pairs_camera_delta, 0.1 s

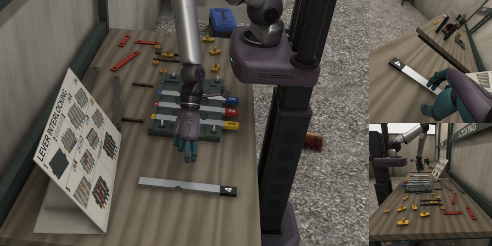R 20 90 1323, -5 79 61, -10 60 -79, 40, tips 15 19 125, 24 74 125, 6 74 125, -10 40 66, -21 39 60. Base. Camera 951, 5 -80 -60

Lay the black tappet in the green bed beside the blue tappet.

position x=-6 y=+45 z=-44 rotation rx=-0.3 ry=-0.1 rz=+0.1 thumb thumb_x=+0 thumb_y=+0 thumb_z=-1 index index_x=+0 index_y=+0 index_z=+0 middle middle_x=+0 middle_y=+0 middle_z=+0 ring ring_x=+0 ring_y=+0 ring_z=+0 little little_x=+0 little_y=+0 little_z=+0
